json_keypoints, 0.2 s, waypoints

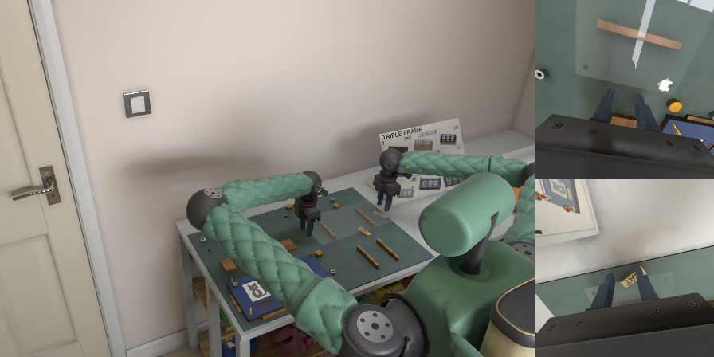R 768 -410 47, 0 0 -100, -100 1 0, 36. L 772 -46 46, 0 0 -100, -100 1 0, 36. Base. Camera -443 774 1188, 74 -40 -53, -47 -88 1
{"right": {"points": [767.7, -409.3, 167.1, 795.7, -409.9, 47.1, 739.5, -409.1, 47.1]}, "left": {"points": [772.7, -46.8, 166.1, 744.3, -46.2, 46.1, 800.5, -46.7, 46.0]}, "base": [0.0, 0.0, 0.000]}

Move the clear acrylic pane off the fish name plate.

{"right": {"points": [767.8, -406.8, 155.8, 796.0, -407.3, 35.9, 739.8, -406.5, 35.8]}, "left": {"points": [773.0, -49.6, 155.2, 744.8, -48.9, 35.2, 801.0, -49.4, 35.2]}}
